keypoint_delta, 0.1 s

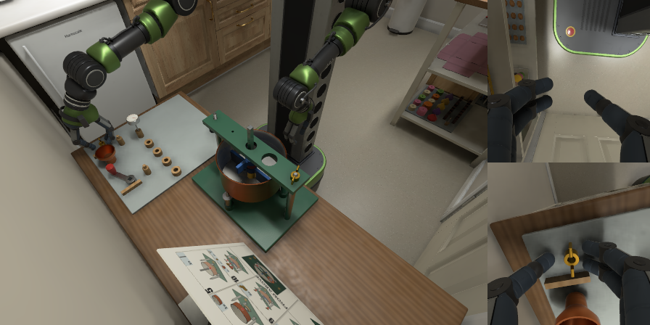R -479 603 551, 0 100 0, 81 0 59, 31, tips 0 -25 146, 12 24 147, -12 23 146. L 161 702 646, 0 100 0, 73 0 68, 36, tips 0 27 146, 12 -26 147, -12 -26 147. Base. Camera 1429, -3 80 60, 100 4 0

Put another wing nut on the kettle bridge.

R500500500514500511486500489t500512500i500487500m500488500 L500500500503500503496500497t500501500i500500500m500500500 B500500500
